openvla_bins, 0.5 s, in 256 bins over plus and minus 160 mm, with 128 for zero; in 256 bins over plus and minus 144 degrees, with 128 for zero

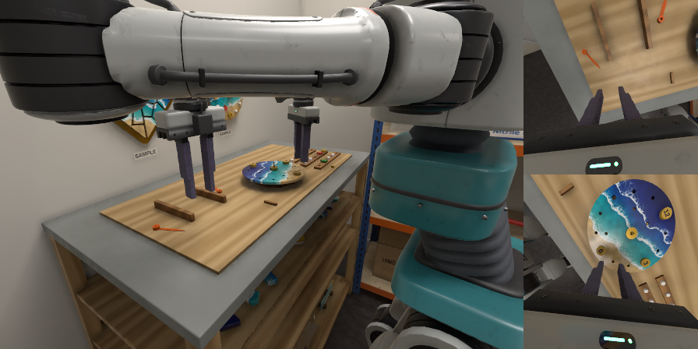R 132 -60 852, 2 94 34, -32 -32 89, 34. L -131 30 542, 2 94 35, 68 -27 68, 37. Base. Camera 334, -2 -94 -35

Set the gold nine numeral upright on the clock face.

168 103 209 128 128 128 68 128 128 128 128 128 128 74 128 128 128
